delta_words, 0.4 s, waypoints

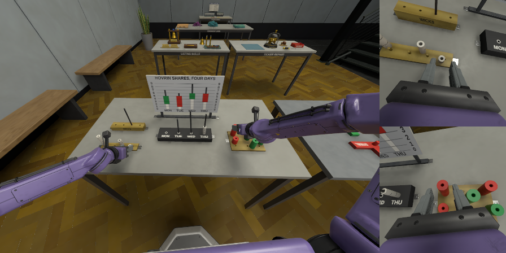R 269 502 476, -8 67 74, 99 0 11, 48. L -330 556 380, 2 69 73, 100 0 -3, 35. Base. Head -4 46. Camera 608, 0 72 69, 100 0 0

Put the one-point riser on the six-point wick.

R right 0 L left 4 down 10 away 12 tipaway 0
